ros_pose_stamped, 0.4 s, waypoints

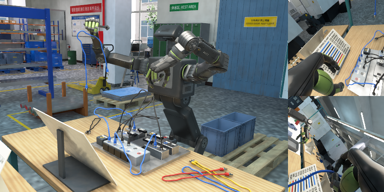R 514 -163 596, 45 50 -74, 26 72 64, 0, tips 17 34 107, 20 50 108, 7 45 63, -10 43 56, -22 42 51. L 542 369 407, -15 -18 -97, -77 63 0, 33, tips 15 -23 125, 23 -71 126, 7 -71 125, -10 -41 66, -22 -39 59. Base. Camera 1359 1123 612, -68 -70 -23, -72 69 3
right_pose: {position: {x: 0.5141, y: -0.1629, z: 0.5957}, orientation: {x: 0.203, y: 0.911, z: 0.313, w: 0.176}}
right_gripper: {position: 0.0000}
right_thumb: {thumb_x: 0.0174, thumb_y: 0.0345, thumb_z: 0.1067}
right_index: {index_x: 0.0198, index_y: 0.0498, index_z: 0.1081}
right_middle: {middle_x: 0.0065, middle_y: 0.0447, middle_z: 0.0630}
right_ring: {ring_x: -0.0100, ring_y: 0.0432, ring_z: 0.0559}
right_little: {little_x: -0.0220, little_y: 0.0416, little_z: 0.0507}
left_pose: {position: {x: 0.5421, y: 0.3688, z: 0.4068}, orientation: {x: 0.424, y: -0.898, z: 0.052, w: 0.105}}
left_gripper: {position: 0.0334}
left_thumb: {thumb_x: 0.0154, thumb_y: -0.0226, thumb_z: 0.1246}
left_index: {index_x: 0.0233, index_y: -0.0711, index_z: 0.1258}
left_middle: {middle_x: 0.0066, middle_y: -0.0708, middle_z: 0.1251}
left_ring: {ring_x: -0.0098, ring_y: -0.0406, ring_z: 0.0656}
left_little: {little_x: -0.0215, little_y: -0.0387, little_z: 0.0594}
base: {forward: 0.0000, left: 0.0000, turn_left: 0.000}

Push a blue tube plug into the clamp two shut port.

right_pose: {position: {x: 0.5076, y: -0.1586, z: 0.5945}, orientation: {x: 0.173, y: 0.917, z: 0.317, w: 0.169}}
right_thumb: {thumb_x: 0.0184, thumb_y: 0.0415, thumb_z: 0.1027}
right_index: {index_x: 0.0209, index_y: 0.0419, index_z: 0.1029}
right_middle: {middle_x: 0.0065, middle_y: 0.0444, middle_z: 0.0632}
right_ring: {ring_x: -0.0102, ring_y: 0.0434, ring_z: 0.0558}
right_little: {little_x: -0.0215, little_y: 0.0412, little_z: 0.0509}
left_pose: {position: {x: 0.5414, y: 0.3670, z: 0.4076}, orientation: {x: 0.424, y: -0.898, z: 0.052, w: 0.105}}
left_gripper: {position: 0.0353}
left_thumb: {thumb_x: 0.0154, thumb_y: -0.0216, thumb_z: 0.1246}
left_index: {index_x: 0.0241, index_y: -0.0715, index_z: 0.1256}
left_middle: {middle_x: 0.0066, middle_y: -0.0718, middle_z: 0.1251}
left_little: {little_x: -0.0214, little_y: -0.0387, little_z: 0.0591}
base: {forward: 0.0001, left: 0.0000, turn_left: 0.000}
